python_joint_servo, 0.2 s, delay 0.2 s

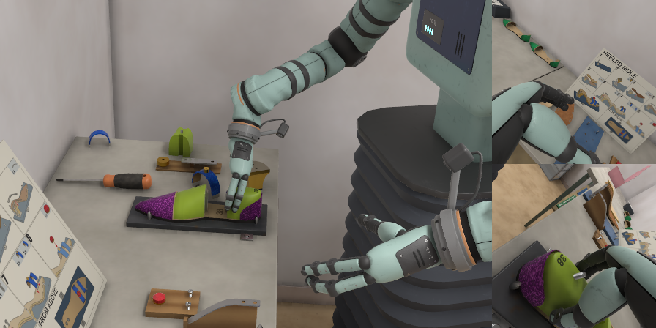R joints 3 42 -30 105 73 -59 -34, 345 -202 50, 17 -5 -98, 31 95 1, 46, tips 12 10 104, 18 69 106, 3 69 106. L joints -22 40 26 130 90 -65 87, 352 343 313, 40 -84 -36, -80 -51 30, 81, tips 13 10 103, 18 -89 104, 3 -89 105. Torso joints 388. Base. Camera 624 959 769, -22 -85 -47, -97 23 5
right.servo_j([0.049, 0.732, -0.519, 1.840, 1.274, -1.033, -0.597])
right.gripper.move(0.046)
right.move_thumb(0.012, 0.010, 0.104)
right.move_index(0.018, 0.069, 0.106)
right.move_middle(0.003, 0.069, 0.106)
left.servo_j([-0.376, 0.698, 0.450, 2.269, 1.576, -1.137, 1.516])
left.gripper.move(0.081)
left.move_thumb(0.013, 0.010, 0.103)
left.move_index(0.018, -0.089, 0.104)
left.move_middle(0.003, -0.089, 0.105)
torso.move(0.388)
base.move(0.000, 0.000, 0.000)

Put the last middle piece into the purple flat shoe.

right.servo_j([0.047, 0.743, -0.508, 1.871, 1.280, -1.056, -0.570])
right.gripper.move(0.053)
right.move_thumb(0.013, 0.006, 0.105)
right.move_index(0.018, 0.072, 0.106)
right.move_middle(0.003, 0.072, 0.106)
left.servo_j([-0.376, 0.699, 0.452, 2.271, 1.577, -1.137, 1.519])
